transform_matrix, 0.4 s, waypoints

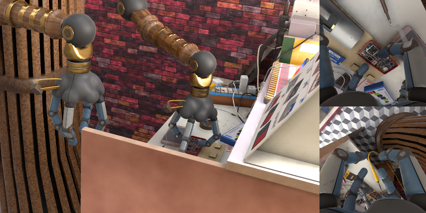R 215 -284 175, -1 0 -100, -18 98 0, 50, tips 0 -35 179, 35 0 178, 0 34 179, -34 0 179. L 440 68 34, 0 0 -100, -100 -1 0, 38, tips 0 29 163, 142 0 161, 0 -28 163, -146 0 158. Base. Camera 768 -1167 739, -32 85 -41, 92 38 8
right matrix: -0.984 -0.177 -0.006 0.215 -0.177 0.984 0.000 -0.284 0.005 0.001 -1.000 0.175; gripper: 0.050; thumb: 0.000 -0.035 0.179; index: 0.035 0.000 0.178; middle: 0.000 0.034 0.179; ring: -0.034 0.000 0.179
left matrix: 0.014 -1.000 0.000 0.440 -1.000 -0.014 0.002 0.068 -0.002 0.000 -1.000 0.034; gripper: 0.038; thumb: 0.000 0.029 0.163; index: 0.142 0.000 0.161; middle: 0.000 -0.028 0.163; ring: -0.146 0.000 0.158
base: 0.000 0.000 0.000

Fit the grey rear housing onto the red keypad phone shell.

right matrix: -0.984 -0.177 -0.005 0.215 -0.177 0.984 0.001 -0.284 0.005 0.002 -1.000 0.175; gripper: 0.049; index: 0.034 0.001 0.179; middle: 0.001 0.034 0.178
left matrix: 0.014 -1.000 -0.002 0.439 -1.000 -0.014 0.004 -0.019 -0.004 0.002 -1.000 0.045; gripper: 0.064; thumb: 0.000 0.041 0.173; index: 0.146 0.000 0.157; middle: 0.000 -0.042 0.174
